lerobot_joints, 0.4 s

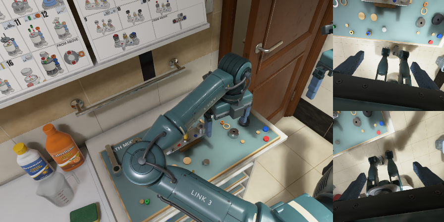R joints 134 40 -96 113 -50 98 -106, 326 -134 1192, 0 0 -100, 0 -100 0, 110. L joints 106 41 -81 111 -72 104 -107, 390 147 1110, 0 0 -100, 0 -100 0, 110. Torso joints 396. Base. Camera 19 440 1661, 67 -20 -72, -38 -92 -9
{"right_j1.pos": 134.4, "right_j2.pos": 40.0, "right_j3.pos": -95.7, "right_j4.pos": 112.9, "right_j5.pos": -49.7, "right_j6.pos": 98.0, "right_j7.pos": -106.0, "right_grip.pos": 100, "left_j1.pos": 105.9, "left_j2.pos": 41.3, "left_j3.pos": -81.0, "left_j4.pos": 110.9, "left_j5.pos": -71.5, "left_j6.pos": 103.5, "left_j7.pos": -107.2, "left_grip.pos": 100, "t1.pos": 396.3, "forward.pos": 0.0, "left.pos": 0.0, "turn_left.pos": 0.0}

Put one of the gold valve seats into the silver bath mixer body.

{"right_j1.pos": 134.4, "right_j2.pos": 40.1, "right_j3.pos": -95.7, "right_j4.pos": 112.9, "right_j5.pos": -49.7, "right_j6.pos": 98.0, "right_j7.pos": -106.0, "right_grip.pos": 100, "left_j1.pos": 105.9, "left_j2.pos": 41.3, "left_j3.pos": -81.0, "left_j4.pos": 110.9, "left_j5.pos": -71.5, "left_j6.pos": 103.6, "left_j7.pos": -107.1, "left_grip.pos": 100, "t1.pos": 396.3, "forward.pos": 57.1, "left.pos": 64.0, "turn_left.pos": 3.7}
